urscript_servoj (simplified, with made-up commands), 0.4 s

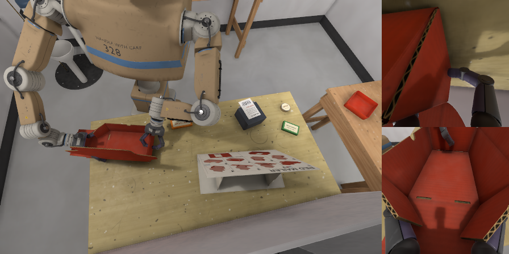R joints 57 26 -92 45 -48 52 100, 382 -127 13, -17 87 -47, 98 19 0, 126, tips 0 -89 137, 0 83 140. L joints 69 15 -112 112 -59 -68 88, 369 99 28, 61 -15 -78, 3 99 -16, 6, tips 0 12 127, 0 -11 127. Torso joints 546. Base. Camera 595 296 889, -40 -2 -91, -16 99 5
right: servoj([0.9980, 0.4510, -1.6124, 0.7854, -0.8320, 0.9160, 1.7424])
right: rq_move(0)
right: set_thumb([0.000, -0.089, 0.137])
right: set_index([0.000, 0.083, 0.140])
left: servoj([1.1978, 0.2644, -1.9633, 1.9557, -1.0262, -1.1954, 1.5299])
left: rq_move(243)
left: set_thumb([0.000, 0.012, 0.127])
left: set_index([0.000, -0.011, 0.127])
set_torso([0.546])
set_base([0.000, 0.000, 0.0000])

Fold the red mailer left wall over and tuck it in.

right: servoj([0.9931, 0.4510, -1.6030, 0.7900, -0.8294, 0.9065, 1.7447])
right: set_thumb([0.000, -0.082, 0.141])
right: set_index([0.000, 0.077, 0.143])
left: servoj([1.1149, 0.2118, -1.8379, 1.9006, -1.3229, -1.2232, 1.6987])
left: rq_move(255)
left: set_thumb([0.000, -0.006, 0.117])
left: set_index([0.000, 0.012, 0.112])
